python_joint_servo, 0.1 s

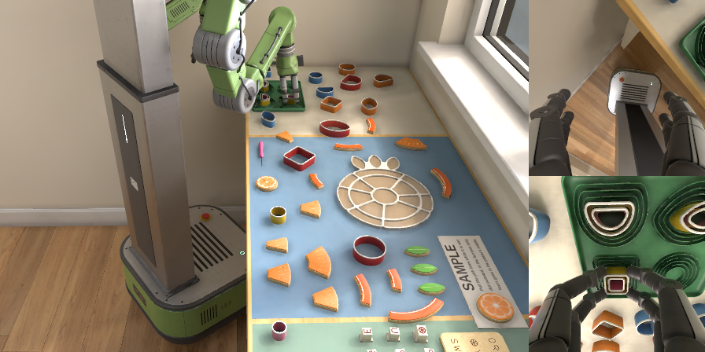R joints -24 -28 39 107 110 151 84, 360 -104 32, 11 -8 -99, 58 81 0, 27, tips 19 -22 146, 18 21 146, -18 21 146, -18 -22 146. L joints -4 -65 59 119 121 147 -139, 239 186 67, 0 0 -100, 11 -99 0, 126, tips 18 74 147, 18 -74 147, -18 -74 147, -18 74 147. Torso joints 691. Base. Camera -647 -1241 825, 50 63 -60, 79 -61 2
right.servo_j([-0.425, -0.483, 0.678, 1.863, 1.918, 2.631, 1.471])
right.gripper.move(0.027)
right.move_thumb(0.019, -0.022, 0.146)
right.move_index(0.018, 0.021, 0.146)
right.move_middle(-0.018, 0.021, 0.146)
right.move_ring(-0.018, -0.022, 0.146)
left.servo_j([-0.069, -1.139, 1.022, 2.080, 2.105, 2.572, -2.427])
left.gripper.move(0.126)
left.move_thumb(0.018, 0.074, 0.147)
left.move_index(0.018, -0.074, 0.147)
left.move_middle(-0.018, -0.074, 0.147)
left.move_ring(-0.018, 0.074, 0.147)
torso.move(0.691)
base.move(0.000, 0.000, 0.000)

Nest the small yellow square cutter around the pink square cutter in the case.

right.servo_j([-0.425, -0.478, 0.668, 1.865, 1.925, 2.624, 1.477])
right.gripper.move(0.028)
right.move_index(0.018, 0.022, 0.146)
right.move_middle(-0.018, 0.022, 0.146)
right.move_ring(-0.018, -0.023, 0.146)
